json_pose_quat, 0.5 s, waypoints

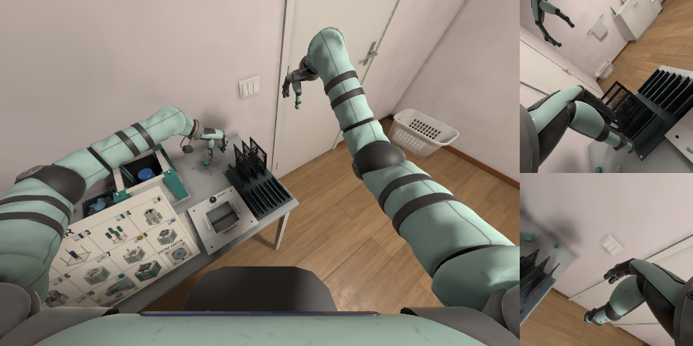R 646 -106 375, 0 -1 -100, 92 40 0, 64, tips 13 1 104, 18 77 106, 4 78 105. L 554 144 226, 5 -9 -99, -49 86 -10, 36, tips 18 5 105, 17 -44 105, 4 -43 105. Base. Head 0 52. Camera 79 1 707, 61 0 -79, 0 -100 0
{"right": {"position": [0.646, -0.106, 0.375], "rotation": [0.003, 0.548, 0.836, -0.004], "gripper": 0.064, "thumb": [0.013, 0.001, 0.104], "index": [0.018, 0.077, 0.106], "middle": [0.004, 0.078, 0.105]}, "left": {"position": [0.554, 0.144, 0.226], "rotation": [0.013, -0.255, 0.965, -0.050], "gripper": 0.036, "thumb": [0.018, 0.005, 0.105], "index": [0.017, -0.044, 0.105], "middle": [0.004, -0.043, 0.105]}, "base": [0.000, 0.000, 0.000], "head": [-0.001, 0.899]}

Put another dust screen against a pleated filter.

{"right": {"rotation": [0.003, 0.548, 0.836, -0.003], "thumb": [0.013, 0.001, 0.105], "index": [0.018, 0.078, 0.106]}, "left": {"position": [0.552, 0.133, 0.227], "rotation": [0.012, -0.236, 0.970, -0.051], "gripper": 0.035, "thumb": [0.017, 0.005, 0.105], "middle": [0.004, -0.042, 0.105]}, "base": [0.000, 0.000, 0.001], "head": [-0.001, 0.897]}
